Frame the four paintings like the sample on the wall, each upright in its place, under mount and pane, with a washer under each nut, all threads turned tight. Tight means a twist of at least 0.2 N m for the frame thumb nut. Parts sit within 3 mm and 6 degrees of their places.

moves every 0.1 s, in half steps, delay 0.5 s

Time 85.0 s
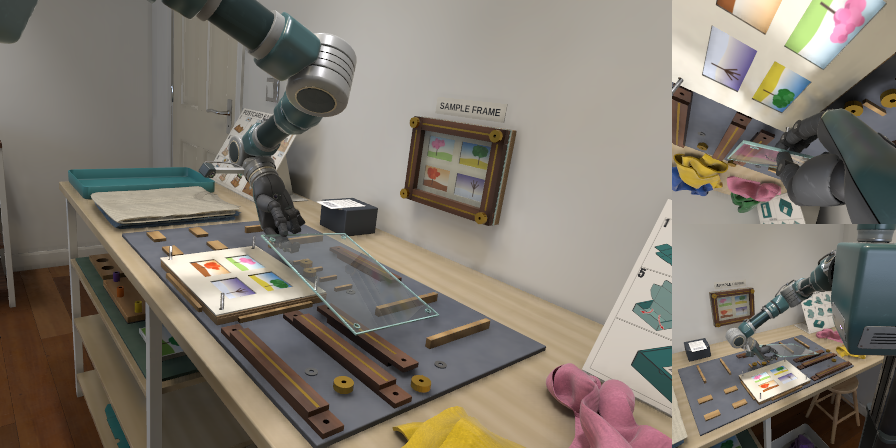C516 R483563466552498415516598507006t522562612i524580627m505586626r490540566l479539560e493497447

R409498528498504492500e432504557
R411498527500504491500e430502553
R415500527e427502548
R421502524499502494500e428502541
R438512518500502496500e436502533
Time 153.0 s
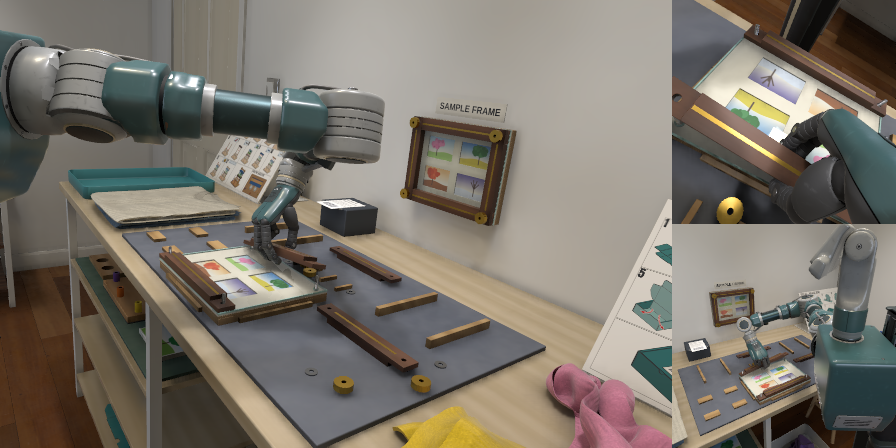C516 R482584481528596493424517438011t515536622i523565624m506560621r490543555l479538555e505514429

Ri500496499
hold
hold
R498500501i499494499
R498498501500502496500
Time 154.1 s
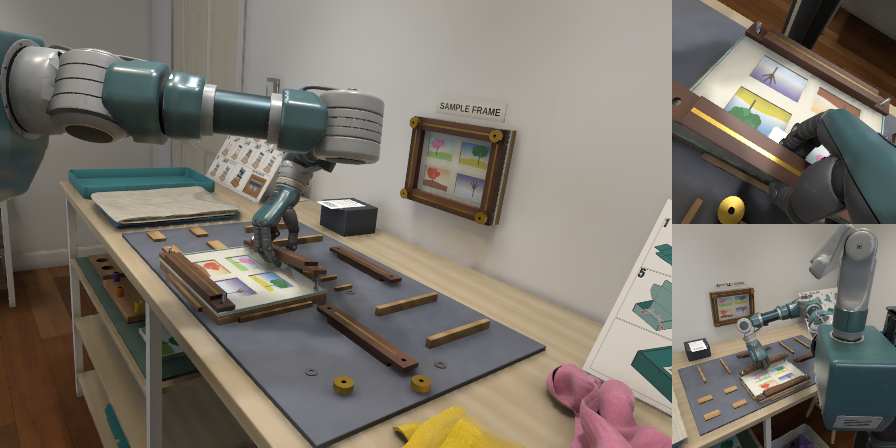C516 R482585481528596493424518438012t515535622i523566625m506560621r490543556l479538555e505514429

Rt499509497
hold
R497498499502500499500
R497500499503500501500
R497502499504500503500
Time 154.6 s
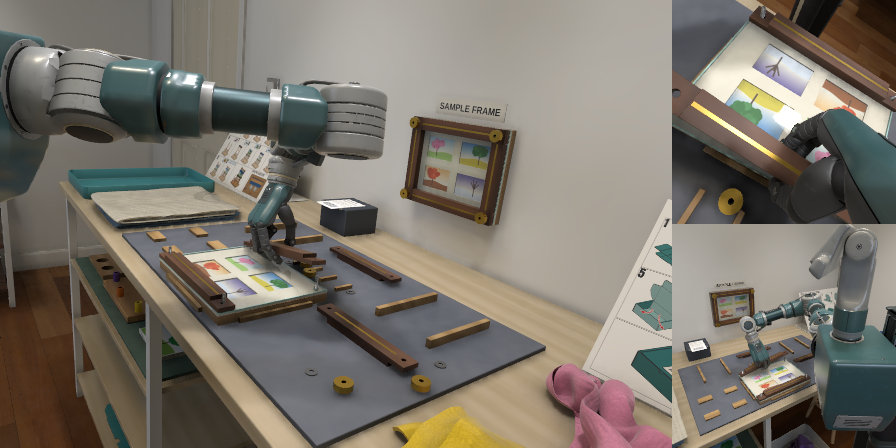C516 R482583482538592505428533439010t516537621i523565625m506560621r490543556l479538555e505512425

hold
R498500501
R498500501500498500500
R498500501
R498500501500498500500
R500500500501498502500
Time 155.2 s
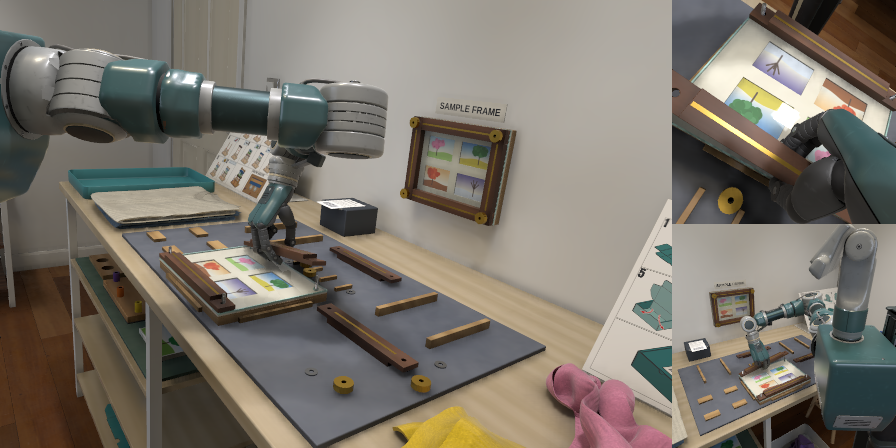C516 R482584482537593507428533440009t516538622i523565625m506560621r490543556l479538555e505511425

hold
R498500501
R497500499500500500500
R497502499503502501500
R497506499
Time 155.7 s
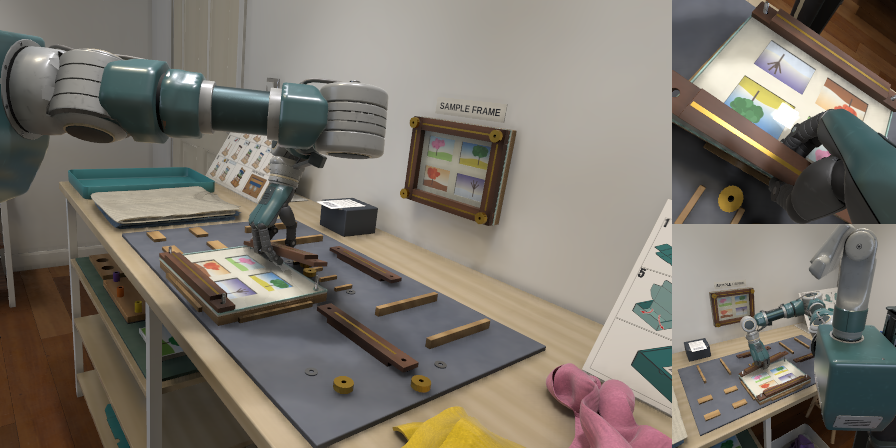C516 R482584482537593507428533439009t516538622i523565625m506560621r490543556l479538555e505511424

R499510498503502501500
R500512500501500502500
R498498501500500500500
hold
hold
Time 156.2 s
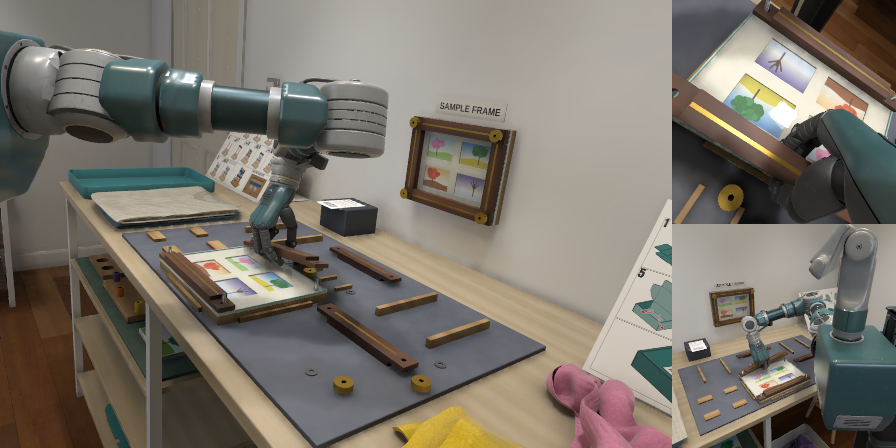C516 R483584482536593509428533440009t516538622i523565625m506560621r490543556l479538555e506511424

hold
hold
hold
R497500499t500506498i500497499
Rt500502499i500499500
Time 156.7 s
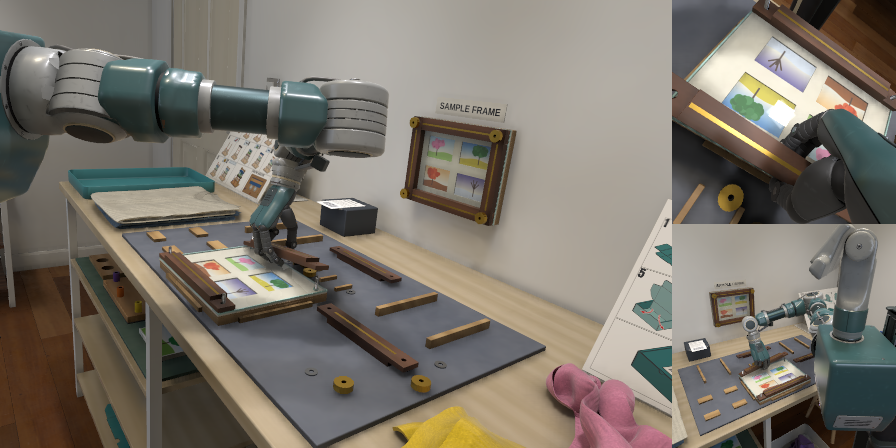C516 R483585482535593510427533440009t515538622i523564624m506560621r490543555l479538555e506511423

Rt500499500i500501500m500501500
Rt500499500i500502500m500502500
Rt500498500i500503500m500503500
Rt500498500i500503500m500503500
Rt500491501i500508501m500507501r500499502l500500501
Rt500481502i500517501m500514503r500498504l500501503
Rt500473501i500519501m500519503r500498507
Rt500477501i500531500m500518503r500500505l500501503
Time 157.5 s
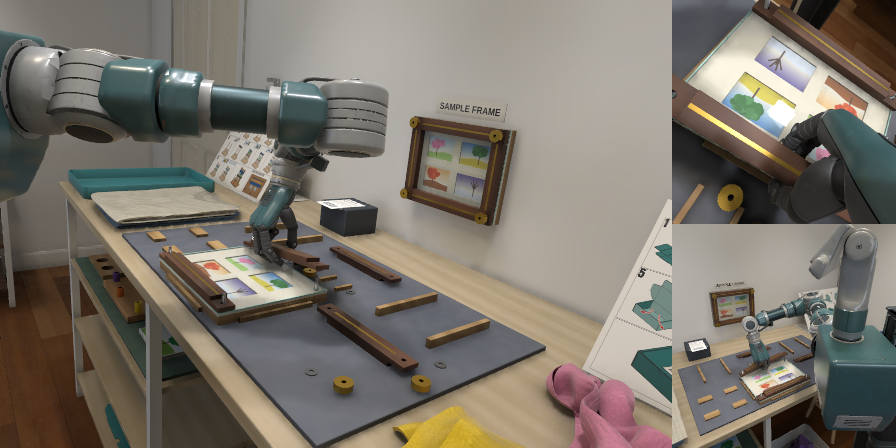C516 R482585483535593510427534440012t515536622i523565624m506560621r490543555l479538555e506511423

Rt500481501i500532499m501527502r500500503
Rt500492501i501532498m501515502r500499504l500500502
R498496496501500502500t500511500i502499501m501498502
R499478494t500510499i502496499m500496501
R498466490497500517500t500509499i501493499
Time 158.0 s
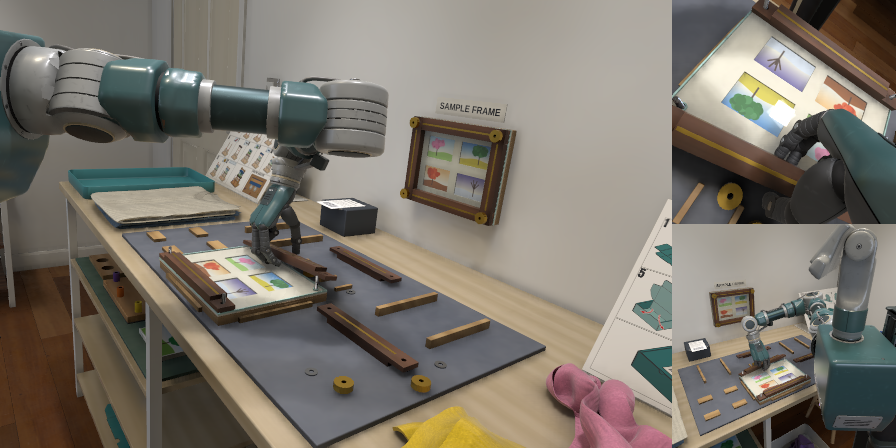C516 R482584483535593510427534440041t515517624i523573624m506572623r490541560l478539557e506511423

R493462486489500538500t500504500i500497500m500495500
R494476483486500549500t500505500i500495500m500496500
R496490486487500544500
R496498491493500528500t499500500i500499500
R496500495497500512500t500509499i499496500m500495499r500500499l501500499
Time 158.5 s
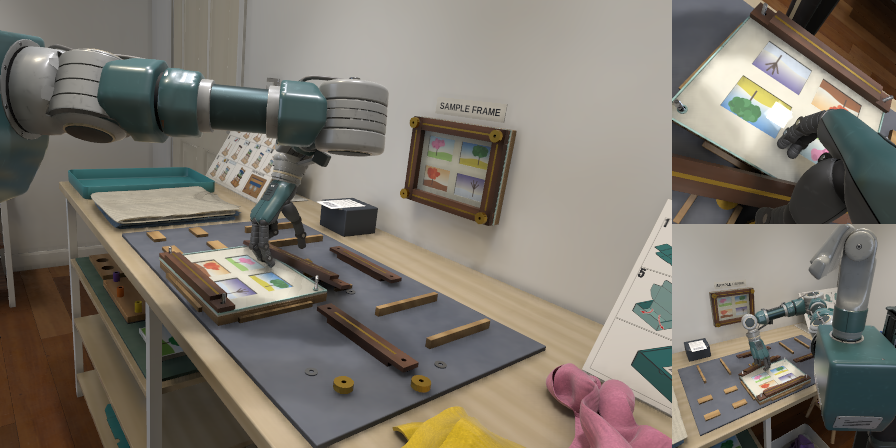C516 R483582483534594509427532440057t515510625i524584626m507581626r490540566l478539560e506510422

Rt500502500i500499500m500499500r500500501l501500500
Rt500501500m500501500r500500501
Rt500499500i500499500m500500501
R506502504497492504500t500503500i500498500m500498500
R517506512495482509500t500500501i500499500m500499500
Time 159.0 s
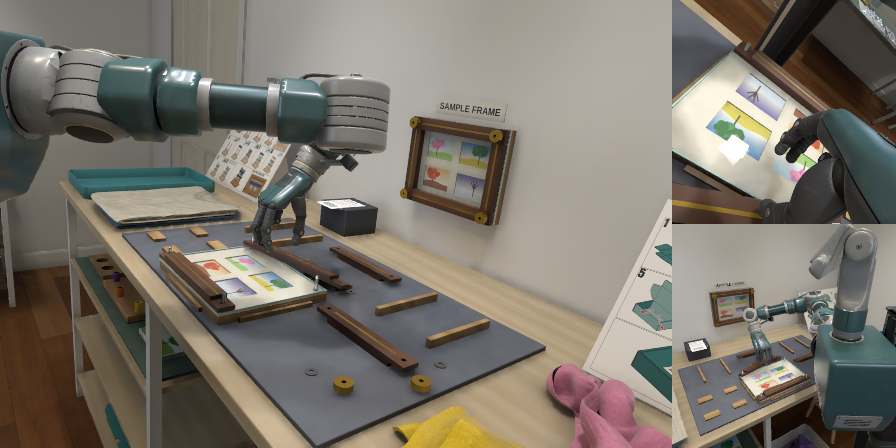C516 R480577479501600500421501439047t515515624i524577625m506577625r490540566l478539560e506509421

R526510523493476512500t500504500i500498500m500497499
R531512527490472516500t499500500i500499500m500500499
R526516523491472513500m500501500
R519522517492476511500t500499500m500501501
R510524506494486507500
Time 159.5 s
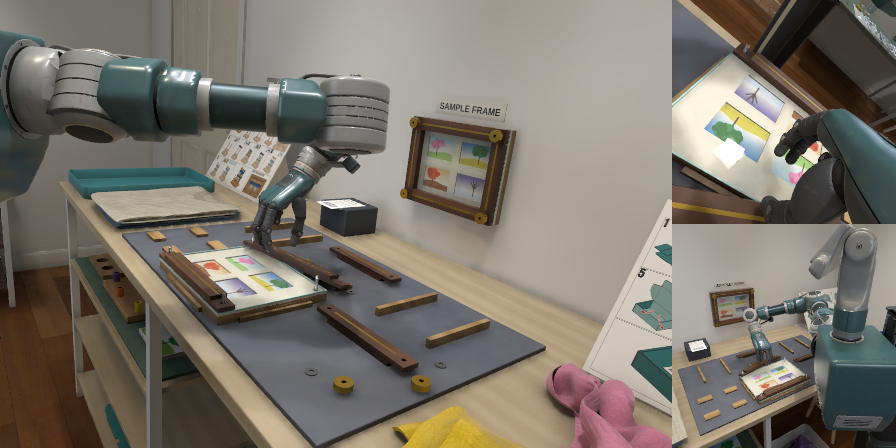C516 R481577479499600499422499437041t515519624i524575625m506574626r490540566l479539560e506510422

R503522501
R498520496
R496518495
R496512497502500499500
hold
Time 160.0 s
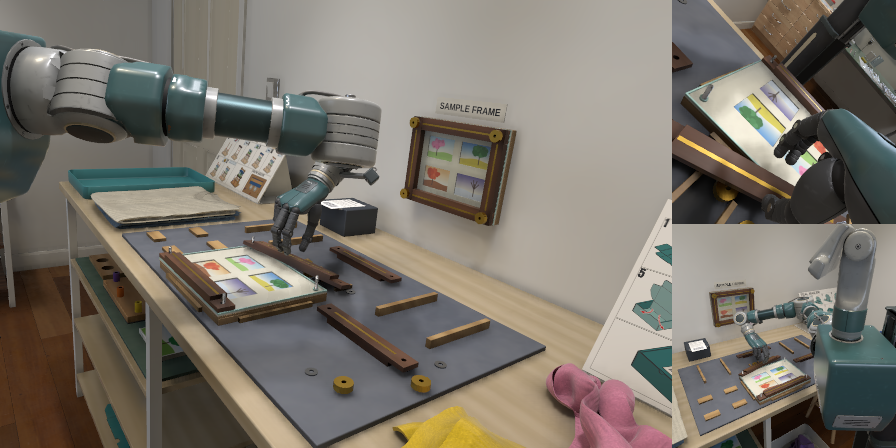C516 R487581485488599490439485422039t515520624i524573625m506574625r490540566l479539560e504517435

hold
Rt500501500i500499500m500498500
Rt500505500i500495500m500494500
hold
Rt500505500i500495500m500494500
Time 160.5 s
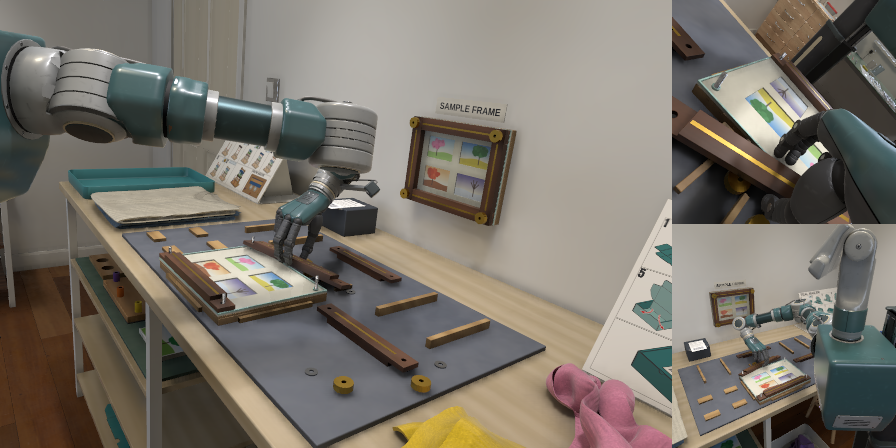C516 R488586485486598489441483421038t515520624i524573625m506574626r490540566l479539560e503519437

Rt500504500i500496500
Rt500505499m500497499r500500499l500500499
Rt501513496i499494498m500493497r500500497l500500498
Rt502519494i499492497m499491496l501500497
Rr500500497
Rt502518495i499492498m499491496r500500497l501500497
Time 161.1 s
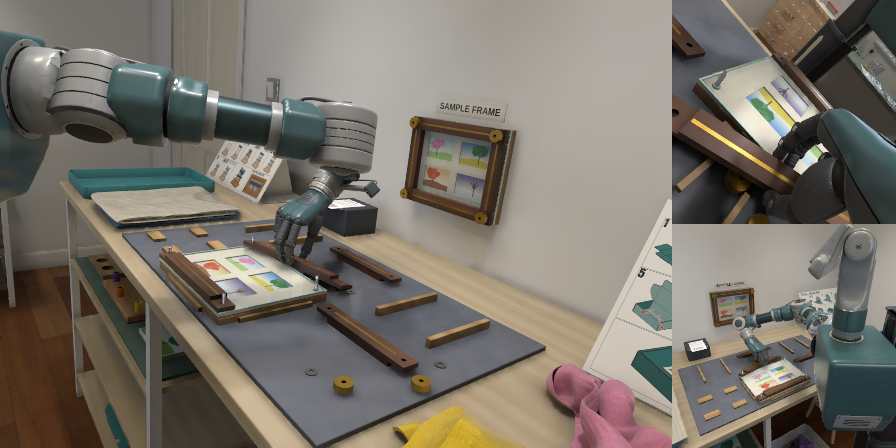C516 R488586485486598489441483421029t515524624i524568625m506568626r490540566l479539560e503519437

Ri499491498m500490496r500500497
Rt501518495r500500497l500500498
Rr500500497l500500498
hold
Rr499501498l500501498
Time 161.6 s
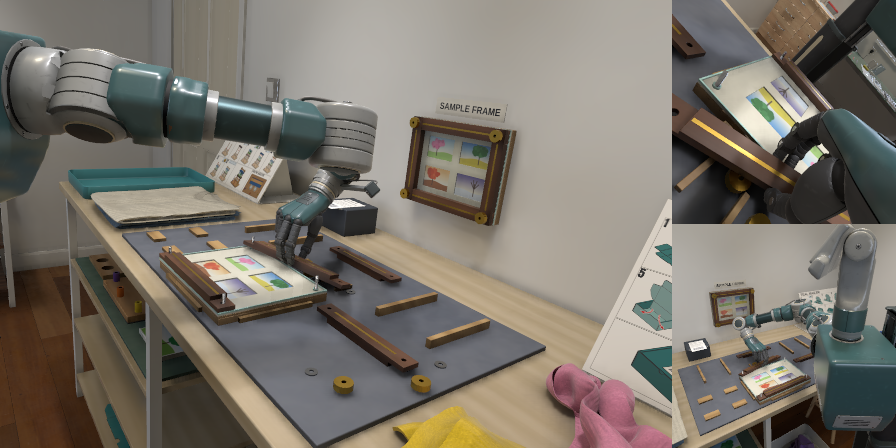C516 R488586485486598489441483421025t515527624i524567625m506567625r490540563l479539557e503519437

hold
hold
Rr500501499l501499501
hold
hold
